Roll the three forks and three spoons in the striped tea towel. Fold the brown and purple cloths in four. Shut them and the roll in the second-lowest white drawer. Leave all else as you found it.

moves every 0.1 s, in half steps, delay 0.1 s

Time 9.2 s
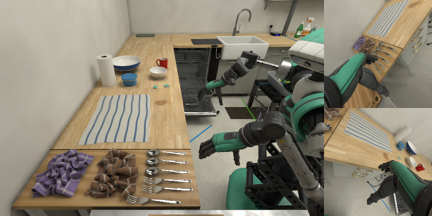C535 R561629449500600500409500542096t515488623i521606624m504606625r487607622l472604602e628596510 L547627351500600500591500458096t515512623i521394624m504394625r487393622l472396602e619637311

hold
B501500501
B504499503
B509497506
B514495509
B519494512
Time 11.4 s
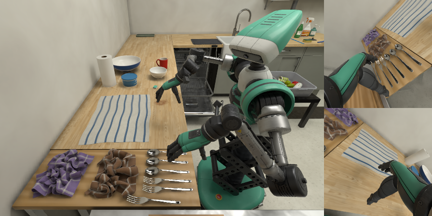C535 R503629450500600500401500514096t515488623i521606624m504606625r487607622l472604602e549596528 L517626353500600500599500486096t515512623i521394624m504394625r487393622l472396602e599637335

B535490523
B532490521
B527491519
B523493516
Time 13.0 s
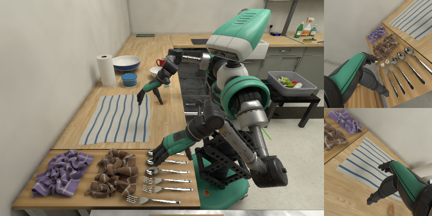C535 R481629446500600500400500503096t515488623i521606624m504606625r487607622l472604602e518596529 L506627351500600500600500498096t515512623i521394624m504394625r487393622l472396602e589637343

R500500500 L500500500
R500502500e501496501 Le503498503
Re504492501 L500502500e507494504
Re506488503 Le513490507
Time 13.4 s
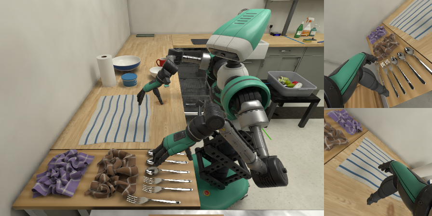C535 R481629446500600500400500503096t515488623i521606624m504606625r487607622l472604602e518595529 L506627351500600500600500498096t515512623i521394624m504394625r487393622l472396602e589637343

R501502501e507486501 Le514488508
Re509480502 Le516484509
Re509478502 Le519482512
R500502500e510474501 Le520478513
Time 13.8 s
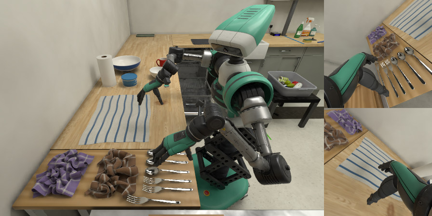C535 R481629446500600500400500503096t515488623i521606624m504606625r487607622l472604602e519592529 L507627351500600500600500498096t515512623i521394624m504394625r487393622l472396602e592634344

Re510472501 Le522476515
Re510472501 L500502500e522476515
Re510474501 Le520476513
Re510476501 Le519476512
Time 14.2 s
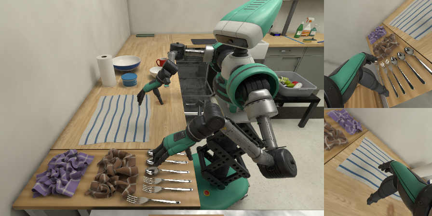C535 R481629446500600500400500503096t515488623i521606624m504606625r487607622l472604602e521586530 L506627351500600500600500498096t515512623i521394624m504394625r487393622l472396602e596629347

R500500500e508476500 L500500500e518476513
Re508474500 L500498500e518474513
R503498500e508474500 Le518472513
Re507478498 Le515476511
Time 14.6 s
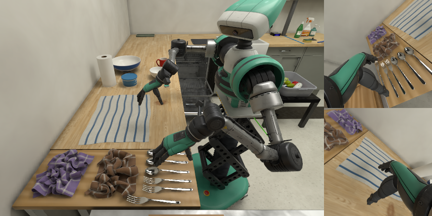C535 R481629446500600500400500503096t515488623i521606624m504606625r487607622l472604602e523581529 L506627351500600500600500498096t515512623i521394624m504394625r487393622l472396602e600624350

Re506484500 L500500500e512482508
R500500500e503488500 Le509486505
Re503490500 L500498500
hold
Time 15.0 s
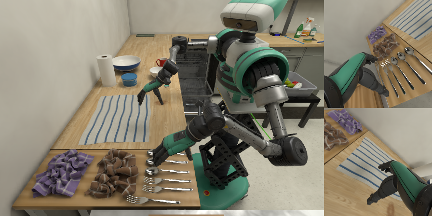C535 R481629446500600500400500503096t515488623i521606624m504606625r487607622l472604602e524577529 L506627351500600500600500498096t515512623i521394624m504394625r487393622l472396602e603620351

hold
hold
hold
hold
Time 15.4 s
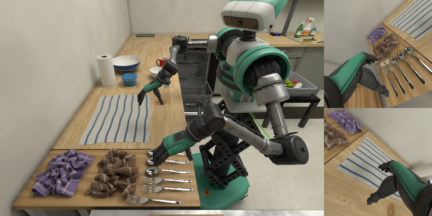C535 R481629446500600500400500503096t515488623i521606624m504606625r487607622l472604602e524577529 L507627351500600500600500498096t515512623i521394624m504394625r487393622l472396602e603619352

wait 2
L500498500i501500500r500508501l500501501
Li502500500m501500500r500538496l502520507
Lm502500500r502563471l505552498
Li502500500r502554450l507563471
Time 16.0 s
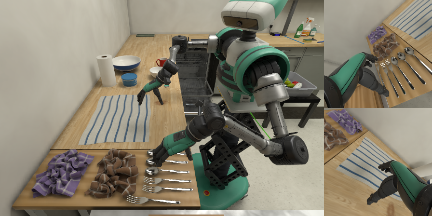C535 R481629446500600500400500503096t515488623i521606624m504606625r487607622l472604602e524577529 L506627351500600500600500498096t515512623i522395624m505394625r487418621l473408607e603619352

Lr502527451l505542452
Lr501505473
hold
Lr501500498l500499496
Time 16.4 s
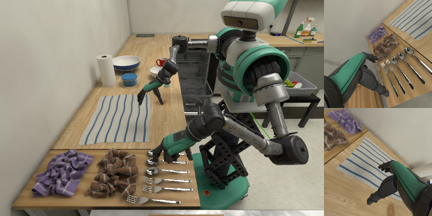C535 R481629446500600500400500503096t515488623i521606624m504606625r487607622l472604602e524577529 L506627351500600500600500498096t515512623i524395624m506394625r490460568l478462563e603619352

R500498508 L500500503500504500500t500495501i500509501m500506500r500500498l501500498
R504500522500498500500 L498504509500510500500t500489501i500514501m500511500
R507500542500496500500 L496510516500518500500t500489501i500514500m500512500
R508500562500496500500 L497514524500526500500t500487500i500511500m500512500
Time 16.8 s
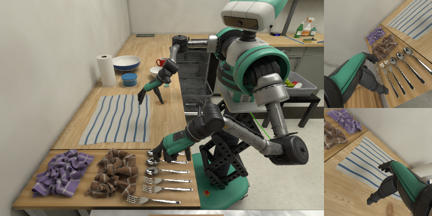C535 R481629449500600500400500502096t515488623i521606624m504606625r487607622l472604602e525576531 L506627352500600500600500493086t515505624i524406626m506402625r490460566l479461560e603619352

R510500572500494500500 L497516527500532500500t500488500i500512500m500512500
R512502576499494499500 L496516528500534500500t500487500i500513500m500512500
R513502574500494497500 L494516527500532500500t500487500i500512500m500512500
R513502574501494499500 L494518527500532500500t500489500i500512500m500512500
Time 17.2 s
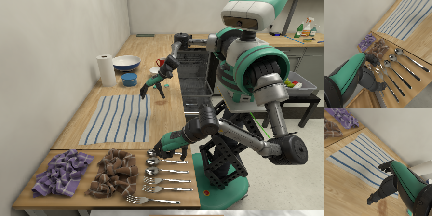C535 R483629464499600499400499498096t515488623i521606624m504606625r487607622l472604602e529576546 L505631357500600500596500471056t515490624i524421625m506417625r490460566l479461560e602619351

R512502573501494499500 L495518526500534500500t500490500i500507500m500512500
R510502575500494500500 L497518527500534500500t500491500i500505500m500510500
R510502575500494500500 L496516528501532501500t500492500i500503500m500505500
R513502574500494500500 L496516528501532501500t500497500m500503500
